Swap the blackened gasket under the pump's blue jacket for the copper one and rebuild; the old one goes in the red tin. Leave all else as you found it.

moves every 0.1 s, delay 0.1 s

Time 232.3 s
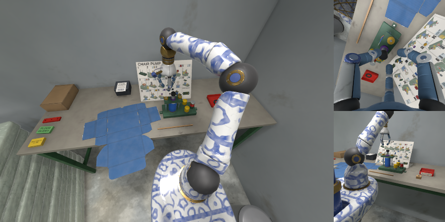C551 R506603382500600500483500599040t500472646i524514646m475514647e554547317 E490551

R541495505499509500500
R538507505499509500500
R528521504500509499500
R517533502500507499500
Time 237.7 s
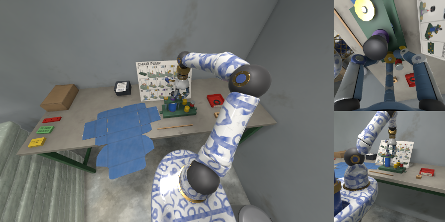C551 R526628384500600499572500570020t500483646i518508646m485509646e560546313 E490551

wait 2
Rt501512494i482493491m513489492
Rt500502499i496499499m502498499
Rt500499500i500501500m499500500
Rt500499500i501501500m499501500
Rt500498500i501501500m499501500
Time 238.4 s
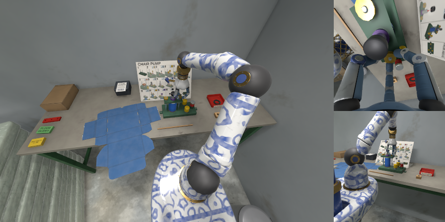C551 R526628384500600499571500570023t500481646i519508646m484510646e560546313 E490551

Rt500498500i501502500m498501500
Rt500493500i505505500m493504500
Rt500493500
Ri503503500
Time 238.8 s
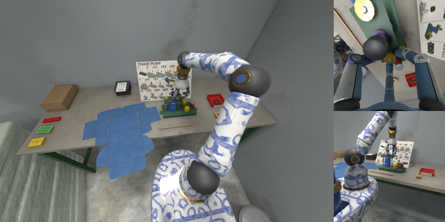C551 R526628384500600499572500570032t500476646i522511646m480512646e560546313 E490551

hold
Ri500501500
hold
Rm499500500
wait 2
R500489500500501500500t500494500i505503500m495502500
R500476500t500489500i509505500m491505500
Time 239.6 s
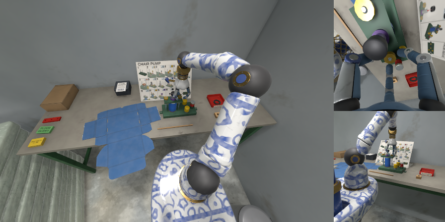C551 R526628384500600499572500570040t500472646i524514646m476514646e560546313 E490551

R500464500t500486500i512507500m488507500
R500457499500499500500
R499460497500493500500
R498469493500488500500
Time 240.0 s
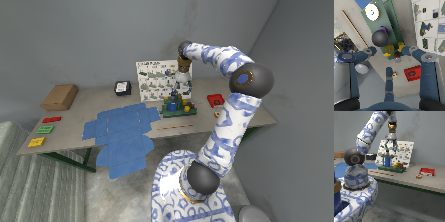C551 R526614384500600500572500569065t500459646i535520647m465520646e558543310 E490551

R496479490500485500500
R495484487500484500500
R494489484500484500500
R493491481500483499500e497491484
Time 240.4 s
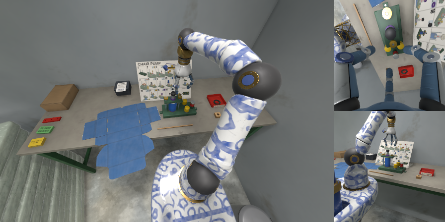C551 R524604380500600500556500583069t500457646i537521646m463521646e558541306 E490551

R491491477500482499500e495489480
R490490473499481500500
R490490472499481500500
R490491472499481500500
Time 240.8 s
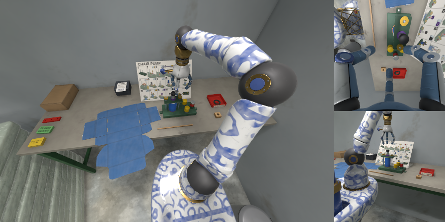C551 R521600371500600501532499595069t500457646i537521646m463521646e557536297 E490551

R489491472499481500500
R490490472499481500500
R490490472500481500500
R490490473500481500500
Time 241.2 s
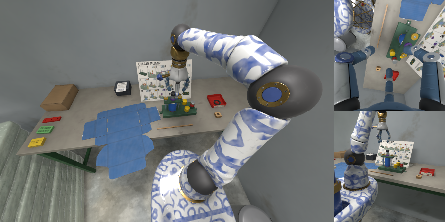C551 R516595359500600501504499600069t500457646i537521646m463521646e555532287 E490551

R493493479499483500500
R495497485499486500500
R495501487499489500500
R495504487499492500500
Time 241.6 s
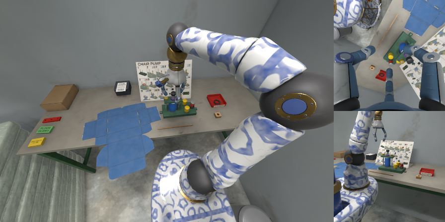C551 R513592350500600501479499598069t500457646i537521646m463521646e559532282 E490551

R497511490
R498516494
R499512497
hold
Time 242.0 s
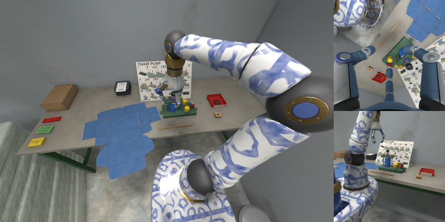C551 R511597345500600501472499596069t500457646i537521646m463521646e561533281 E490551

hold
hold
hold
hold
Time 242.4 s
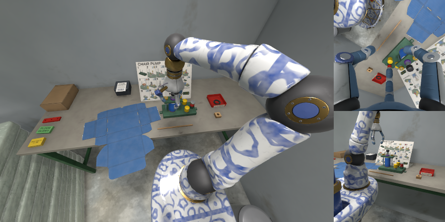C551 R511598345500600500472500596069t500457646i537521646m463521646e561533281 E490551

hold
hold
hold
hold
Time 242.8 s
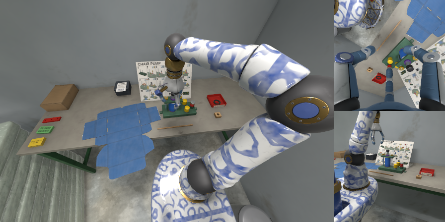C551 R511598345500600500472500596069t500457646i537521646m463521646e561533281 E490551

done
